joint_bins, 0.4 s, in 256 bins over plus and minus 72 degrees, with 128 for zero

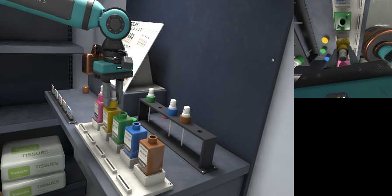R joints 3 1 101 0 77 -128, 667 -30 930, 0 0 -100, -82 -58 0, 31. Camera 650 -708 1165, 17 94 -31, 98 -15 9

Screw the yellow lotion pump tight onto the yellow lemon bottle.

128 128 128 128 128 210 57
